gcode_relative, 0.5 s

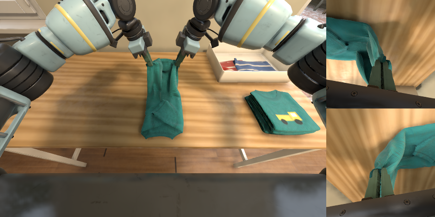R 651 -64 960, 13 32 -94, -99 0 -14, 5. L 651 58 960, 14 -31 -94, 99 -1 15, 2. Base. Head 0 55. Camera 207 0 1238, 57 0 -82, 0 -100 0

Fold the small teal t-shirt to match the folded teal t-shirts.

T1 G91 G1 X0.0 Y0.3 Z-0.4 A0.0 B0.0 C0.0 S6.7
T2 G91 G1 X-0.2 Y0.3 Z0.1 A0.0 B0.0 C0.0 S0.0
M100 (base) -44.0 0.0 0.0
